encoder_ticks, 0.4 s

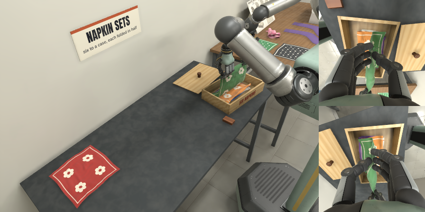R joints 133 19 -122 107 -64 34 -5, 497 -88 200, 0 0 -100, -100 1 0, 0, tips 0 -8 144, 23 7 146, 0 9 146, -23 7 146. L joints 132 22 -122 108 -64 32 -7, 500 104 191, 1 0 -100, 100 0 1, 0, tips 0 8 144, 23 -7 146, 0 -9 146, -23 -6 146. Torso joints 651. Base. Camera -193 1054 934, 63 -43 -64, -62 -78 -9
3564,2262,665,3261,1325,2438,1988,0,0,-8,144,23,7,146,0,9,146,-23,7,146,3551,2295,661,3274,1319,2412,1964,0,0,8,144,23,-7,146,0,-9,146,-23,-6,146,651,0,0,2048

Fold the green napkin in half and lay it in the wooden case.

3550,2285,677,3342,1342,2390,2049,0,0,-4,142,23,6,146,0,1,142,-23,6,146,3531,2318,675,3352,1332,2363,2021,0,0,5,143,23,-6,146,0,-1,142,-23,-6,145,651,0,0,2048
